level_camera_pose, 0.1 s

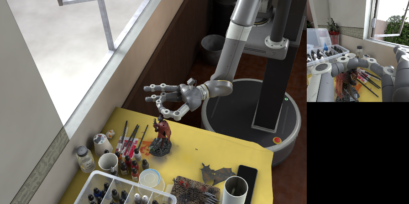R -67 1056 884, -91 -1 -42, -42 0 91, 0, tips 0 -9 156, 30 98 175, 0 5 158, -30 95 176. Camera 1253, -6 75 66, 100 8 0
R483764471409499458458500591000t500500500i500500500m500500500r500500500

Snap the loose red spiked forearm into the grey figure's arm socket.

R484768471409500458458500591000t500517488i500498501m500471477
